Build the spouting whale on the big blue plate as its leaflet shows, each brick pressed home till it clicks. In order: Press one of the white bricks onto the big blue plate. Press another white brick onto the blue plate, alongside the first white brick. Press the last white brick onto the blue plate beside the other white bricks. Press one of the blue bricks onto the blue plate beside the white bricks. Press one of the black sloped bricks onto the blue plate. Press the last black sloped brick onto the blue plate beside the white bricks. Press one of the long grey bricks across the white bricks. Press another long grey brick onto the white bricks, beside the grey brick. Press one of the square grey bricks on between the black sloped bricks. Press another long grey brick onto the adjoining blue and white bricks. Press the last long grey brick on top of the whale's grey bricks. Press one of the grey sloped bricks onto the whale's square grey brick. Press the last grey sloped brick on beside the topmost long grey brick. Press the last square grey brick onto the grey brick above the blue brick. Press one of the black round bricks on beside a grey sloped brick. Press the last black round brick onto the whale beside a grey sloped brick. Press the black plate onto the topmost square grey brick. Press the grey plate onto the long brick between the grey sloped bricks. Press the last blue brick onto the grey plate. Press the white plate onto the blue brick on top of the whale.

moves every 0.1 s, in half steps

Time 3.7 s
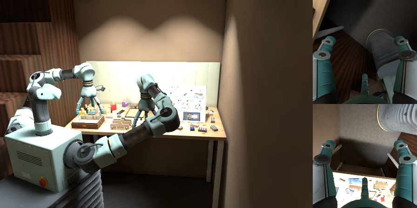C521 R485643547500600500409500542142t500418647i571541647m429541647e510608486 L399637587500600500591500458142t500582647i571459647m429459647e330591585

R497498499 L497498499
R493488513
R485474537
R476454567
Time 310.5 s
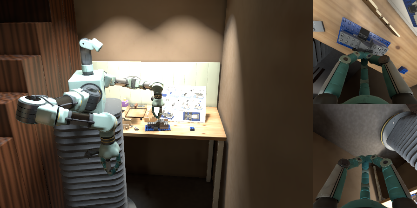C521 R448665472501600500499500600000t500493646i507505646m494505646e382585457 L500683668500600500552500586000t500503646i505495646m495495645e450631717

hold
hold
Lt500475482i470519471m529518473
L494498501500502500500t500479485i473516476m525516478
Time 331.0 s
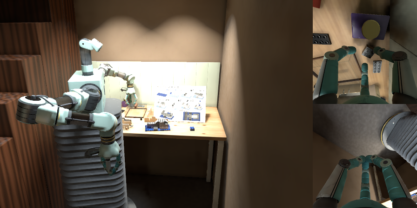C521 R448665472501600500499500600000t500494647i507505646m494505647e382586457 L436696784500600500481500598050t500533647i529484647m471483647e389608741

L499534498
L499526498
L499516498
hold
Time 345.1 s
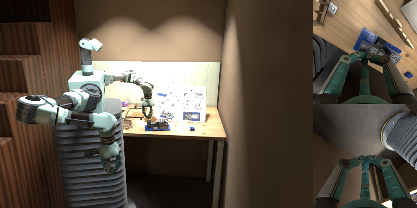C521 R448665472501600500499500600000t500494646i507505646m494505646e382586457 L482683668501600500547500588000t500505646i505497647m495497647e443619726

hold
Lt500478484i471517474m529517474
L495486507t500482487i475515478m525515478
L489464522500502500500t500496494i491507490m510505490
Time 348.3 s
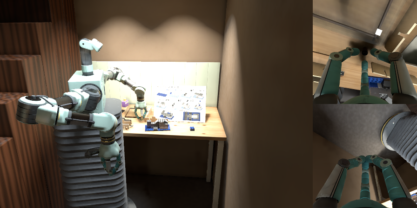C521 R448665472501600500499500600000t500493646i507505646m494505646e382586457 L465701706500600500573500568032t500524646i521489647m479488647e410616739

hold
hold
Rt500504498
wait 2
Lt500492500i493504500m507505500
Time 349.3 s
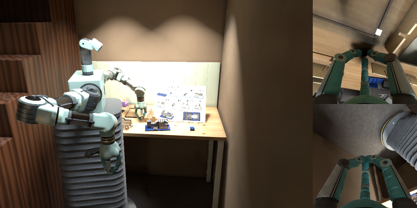C521 R448665472501600500499500600000t500494646i507505646m494505646e382586457 L465702706500600500573500568015t500516647i514491647m488493646e409616739

Lt500494497i493506496m506503497
L497496499t500494498
L497492499i496506498
L497484499m501501500
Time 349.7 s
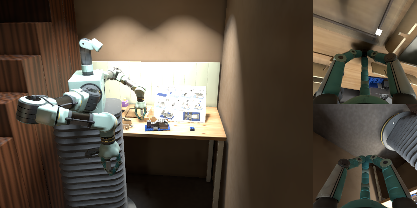C521 R448665472500600500499500600000t500494646i507505646m494505646e382586457 L465701705500600500574500568010t500515646i513491646m492495644e409616739

L500476500
L500470500
L500468500i495507497m501501499
L498472501
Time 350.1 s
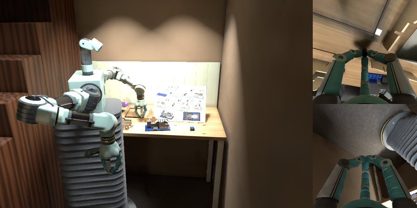C521 R448665472500600500499500600000t500494646i507505646m494505646e382586457 L465697706500600500573500568010t500515646i513491647m492495644e409615739

hold
hold
Li496508497
hold
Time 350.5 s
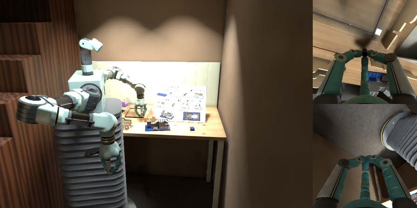C521 R448665472500600500499500600000t500494646i507505646m494505646e382586457 L465696706500600500574500568010t500515646i513492647m492495644e408614740

hold
L506470495500496500500
L519442488500488500500
L551420469500460500500
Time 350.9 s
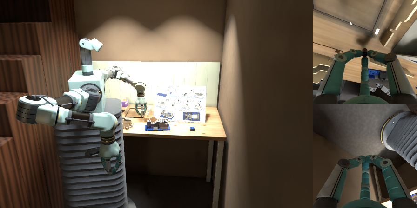C521 R448665472501600500499500600000t500494646i507505646m494505646e382586457 L467691705500600500571500570010t500515646i513492647m492495644e409613740

L583416452500430500500
L604422439500402500500
L611430436500384500500
L607438438500376500500e616500458
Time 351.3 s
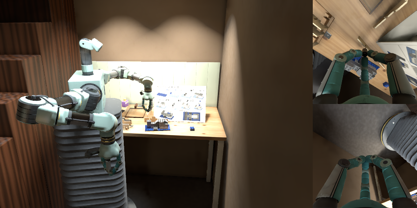C521 R449665472500600500499500600000t500494646i507505646m494505646e382586457 L483679695500600500525500597010t500515646i513492647m492495644e423613736

L604444439500372500500
L600448441502372499500
L602454440501372497500
L609470437501372497500
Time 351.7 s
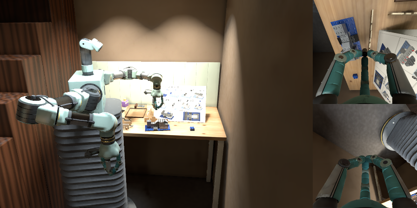C521 R448665472500600500499500600000t500494646i507505646m494505646e382586457 L498671687500600500464500593010t500515646i513492647m492495644e441613728

L613492435499374498500
L595530444500388500500
L570562457500410500500
L539572475500440500500
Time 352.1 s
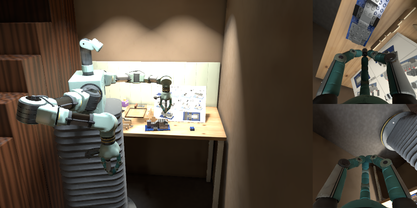C521 R449666472500600500499500600000t500494646i507505646m494505646e382586457 L516676677499600501412499548010t500515646i513492647m492495644e456619716

L517564489499468498500
L504542498499486498500
L498524501
L498510501
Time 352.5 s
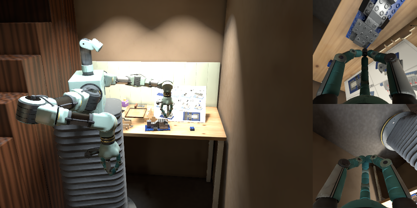C521 R448665472501600500499500600000t500494646i507505646m494505646e382586457 L517683676500600500408500539010t500515646i514492647m492495644e457625713

hold
hold
hold
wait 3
L498502505
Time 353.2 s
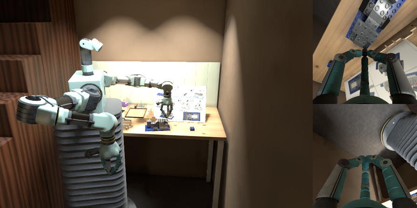C521 R448665472500600500499500600000t500494646i507505646m494505646e382586457 L517683676500600500408500539010t500515646i514492647m492495644e457625713

L497506508
L497514508
L497518506
L497522504
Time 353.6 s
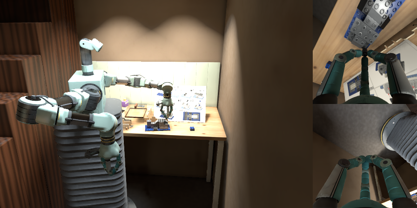C521 R448665472500600500499500600000t500494646i507505646m494505646e382586457 L517686677500600500408500539010t500515646i513492647m492495644e457627713

L498520501
L497516499
L497512499
L499508498
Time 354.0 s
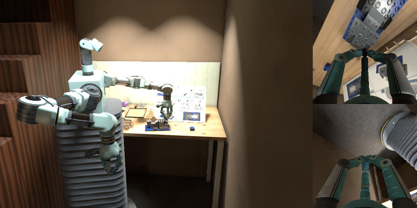C521 R448665472500600500499500600000t500494646i507505646m494505646e382586457 L517689677500600500408500539010t500515646i514492647m492495644e457628712

L499508498m500501500
L499504498
L500502500
L498500501
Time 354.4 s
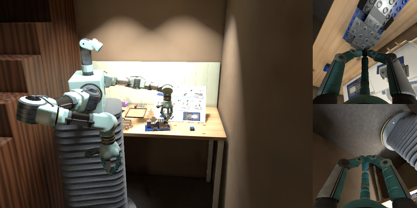C521 R448665472501600500499500600000t500494646i507505646m494505646e382586457 L517690676500600500408500539010t500515646i513492647m492496644e457629712

L497500504
L495500503
L492500502
L493500499
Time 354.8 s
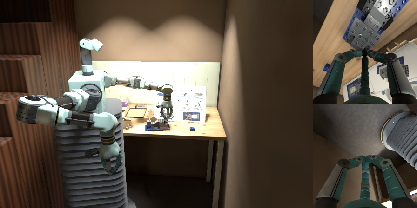C521 R448665472500600500499500600000t500494646i507505646m494505646e382586457 L517690676500600500408500539010t500515646i513492647m492496644e457629712

L494500497
L498500496
L503500496
L505500502
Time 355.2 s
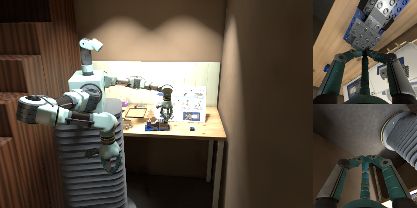C521 R448665472500600500499500600000t500494646i507505646m494505646e382586457 L517690676500600500408500539011t500515646i513492647m492496644e457629712

Rm505497498 L505498506t500495498i497506498m501499500
L500496509t500496498i497505498m500499500
L493496508
L489498506
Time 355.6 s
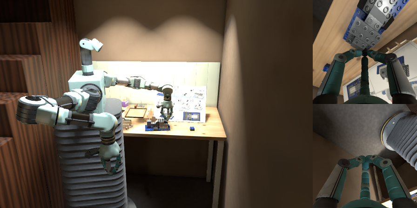C521 R448665472500600500499500600000t500493646i507505646m494505647e382586457 L518690677500600500408500539011t500515646i514492647m492495644e457629712

L489498501
L495498498
L499498498t500495498i496506497
L501498497
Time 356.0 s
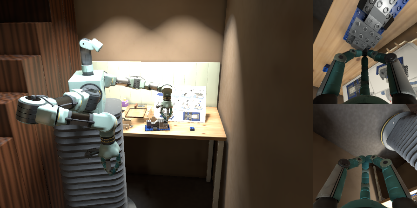C521 R448665472501600500499500600000t500493646i507505646m494505647e382586457 L517690676500600500408500539011t500515646i514492647m492495644e456629712

Lm500501500
L500498500
hold
Lm501500500
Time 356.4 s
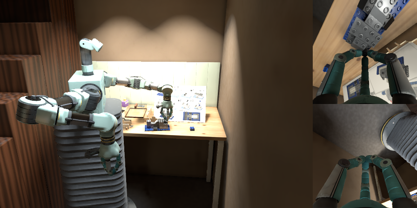C521 R448665472500600500499500600000t500493646i507505646m494505647e382586457 L517690676500600500408500539011t500515646i514492647m492496644e457629712

Li495506497
hold
L498502501i495507497
L498504501
L498506501m501501499
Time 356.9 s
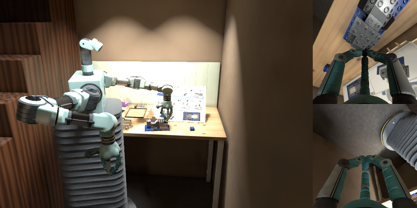C521 R448665472500600500499500600000t500493646i507505646m494505647e382586457 L517690676500600500408500539011t500515646i514492647m492495644e457629712

L496506502
L496508502
hold
L496508502
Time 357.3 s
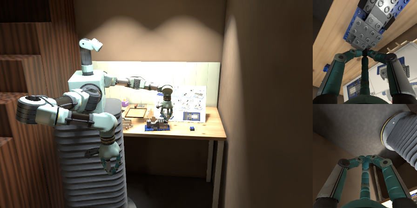C521 R448665472501600500499500600000t500493646i507505646m494505647e382586457 L517690676500600500408500539010t500515646i513492647m492496644e457630712

L496506502
L496502502
hold
hold
L496500500t500496499i497506498m501500500
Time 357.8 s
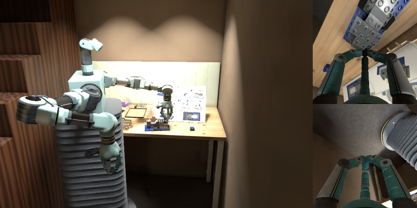C521 R448665472500600500499500600000t500493646i507505646m494505647e382586457 L517690676500600500408500539010t500515646i513492647m492496644e457630712

Ri496499498 L496498500t500499499i499502499m501500500
L496496500t500501500i501500500m499500500
L496494502t500502500i502499500m498499500
L496486502t500503500i502499500m497498500
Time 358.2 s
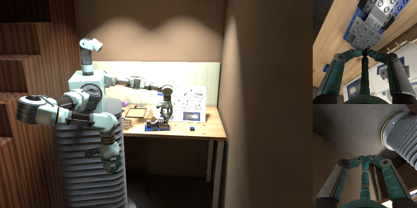C521 R448665472500600500499500600000t500493646i507505646m494505647e382586457 L517690676500600500408500539013t500517647i515491647m491496644e457629712

L496478502i502499500
L498470501t500501500
L498466501m497498501
L498472501m496498502
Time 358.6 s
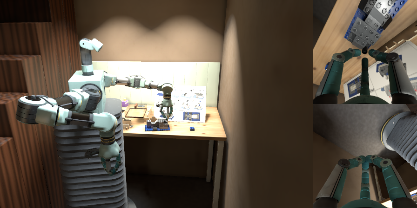C521 R448665472501600500499500600000t500493646i507505646m494505647e382586457 L517686676500600500408500539018t500519647i517490647m489494644e457627712

Lm496497502
Lm497498501
hold
Lm498499500
hold
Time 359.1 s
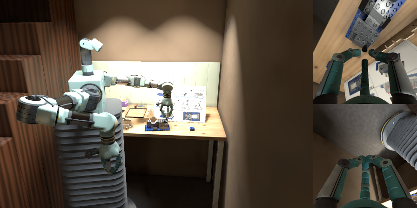C521 R448665472500600500499500600000t500493646i507505646m494505647e382586457 L517685676500600500408500539022t500519647i517490647m484491646e457626713

L496498502t500495500i495503500m503502501
L496498500
L494500501t500495500i495503500m504502500
L493500499t500495500i495504499m505503499
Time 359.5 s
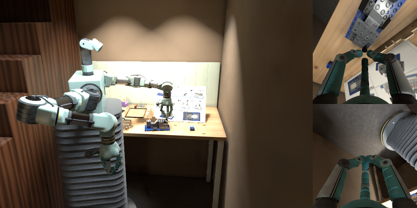C521 R448665472500600500499500600000t500493646i507505646m494505647e382586457 L517685676500600500408500539012t500513647i512493647m487493647e457626713

L491500500t500495500i495503500m505503500
L490498498499500498500t500495500i495503500m505503500
L493502499t500495500i495503500m505503500
L494506501t500495500i495503500m505503500
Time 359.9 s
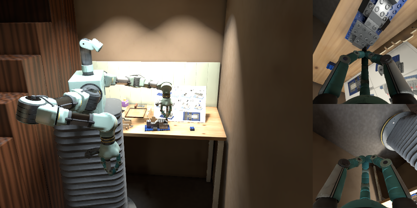C521 R448665472500600500499500600000t500493646i507505646m494505647e382586457 L516685676500600500408500539001t500508647i507496648m492496647e456627713

L496512502t500496498i494503497m505503497
L496514502t500495497i493504496m507504496
Rm504497497 L498516501t500494497i493504496
L498516501
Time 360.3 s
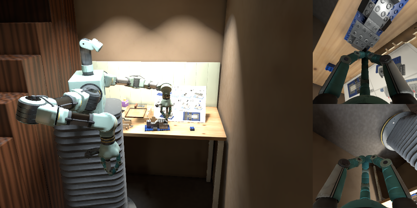C521 R448665472501600500499500600000t500494646i507505646m494505647e382586457 L516687675501600500408501539000t500507647i506496647m493496647e456628713

L498514501
L496514502
L497516504t500490495i488507493m511506493
Li487507493m512507493
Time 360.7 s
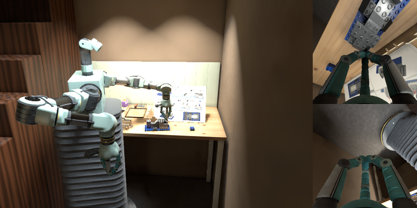C521 R448665472501600500499500600000t500494646i507505646m494505646e382586457 L516688675501600500408501539000t500507647i506498647m494497646e456629713

L498510505t500489495i486507492m513507493
L497500504t500488494i485507491m514507492
L496488505t500487493i484508490m515508491
L497472504t500486492i483509489m516508490
L497466504t500486492i482510488m517510489
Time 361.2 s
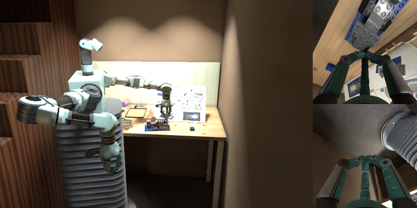C521 R449665472500600500499500600000t500494646i507505646m494505646e382586457 L516687676500600500408500539000t500506647i506497647m494497647e456628713

Lt500485492i481511487m518510488
L496484500t500485491i480512486m519511487
Lt500484491i479512486m520511486
Lt500483490i478513484m521512485
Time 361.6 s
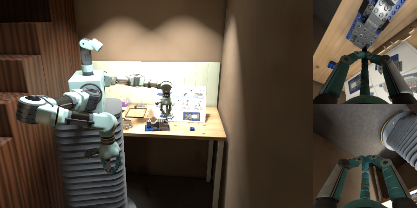C521 R448665472501600500499500600000t500494646i507505646m494505646e382586457 L516683676500600500408500539000t500506647i505497647m494497647e456626714

Li477513483m522513484
hold
L499496503t500490493i485509488m514508489
L499492503t500504497i501499496m499499496
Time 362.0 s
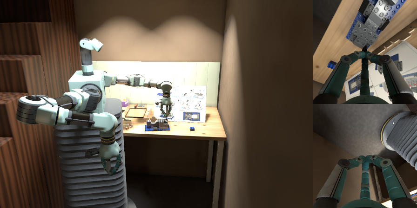C521 R448665472500600500499500600000t500494646i507505646m494505646e382586457 L516683676500600500408500539000t500506647i505497647m494497647e456626714

L500490504t500514500i512493500m488493500
L502490504t500514501i513492501m488492501
L503492505m490494502
L502492504
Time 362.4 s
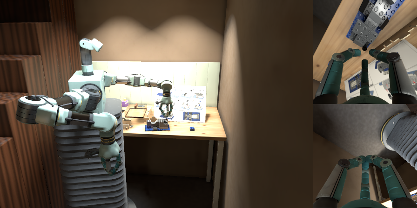C521 R448665472500600500499500600000t500494646i507505646m494505646e382586457 L516682676500600500408500539025t500521647i518490647m483490646e457625714

Li501499500
L499494503
Lt500499500i499501500m501500500
hold
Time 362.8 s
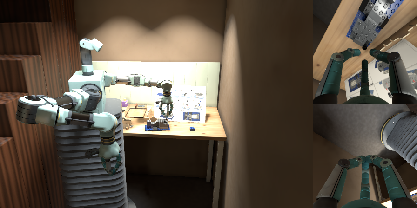C521 R448665472500600500499500600000t500494646i507505646m494505646e382586457 L517681676500600500408500539025t500521647i518490647m482489647e457624714

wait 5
L496502500t500495500i495503500m504503500
L496506500
L495510498t500495500i495503500m504503500
L495510498t500495500i495503500m505503500
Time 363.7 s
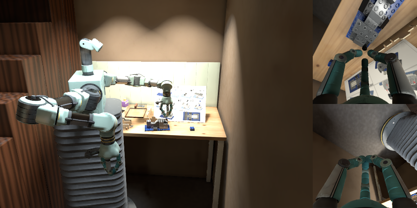C521 R448665472500600500499500600000t500494646i507505646m494505646e382586457 L516682676500600500408500539015t500516647i513492647m486492647e456625714

L495510498t500495500i495503500
L495508498t500495500i495503500m505503500
L495508498t500495500i494503500m505503500
L495510498t500495500i495503500m505503500
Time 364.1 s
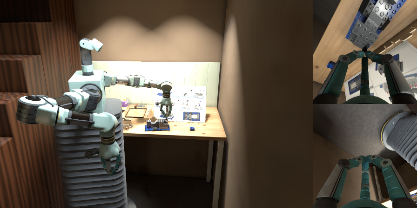C521 R448665472500600500499500600000t500494646i507505646m494505646e382586457 L516684676500600500408500539002t500509647i507496647m491495647e456626714

L496512500t500495500i496502499m505503500
L496516502t500492496i489507493m510506494
L496518502t500494497i492505496m507504496
L498518501502500499500
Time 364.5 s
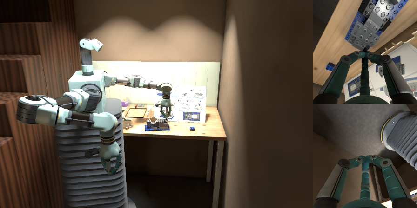C521 R448665472500600500499500600000t500494646i507505646m494505646e382586457 L516686675500600500408500539000t500507647i506496648m494496647e456628713

L498518501i493504496
L496520502
L497522504t500490495i488507493m512506493
L497522504t500479487i475514481m525513481
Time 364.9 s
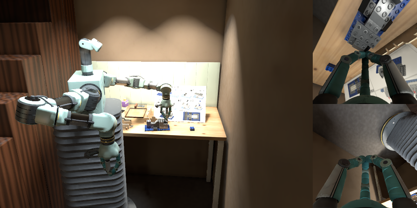C521 R448665472501600500499500600000t500494646i507505646m494505646e382586457 L516688675501600500408501539000t500508647i506498647m493497647e456629713

Lt500470479i465519467m535519468
Lt500470478i465519466m535519467
L496512505i464520466
L496500505
L496482505
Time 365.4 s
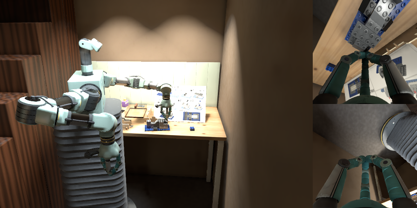C521 R448665472501600500499500600000t500494646i507505646m494505646e383586457 L516688675501600500408501539000t500506646i505498646m494498646e456629713

L496468505
L495466503
L496474500t500474482i468518470m532518472
Lt500471479i465520466m534519467
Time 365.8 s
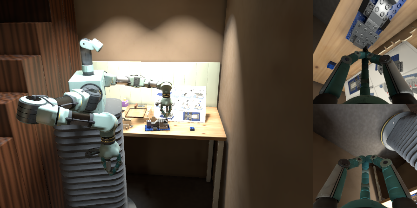C521 R448665472500600500499500600000t500494646i507505646m494505646e382586457 L516684676501600501408500539000t500506646i505497647m495498646e456626714

hold
hold
hold
L485472510t500475482i469518471m531517472
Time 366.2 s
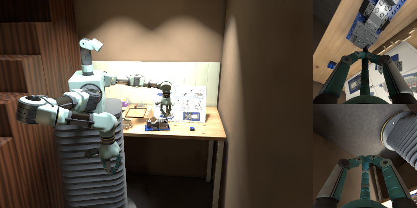C521 R448665472501600500499500600000t500494646i507505646m494505646e382586457 L516683675501600501408500539000t500506646i505497647m495498646e456626714

L466450522t500492492i486508487m514508487
L427444547t500511499i508495498m492495498
L391462568498498501500t500518500i516489500m483491500
L364480586
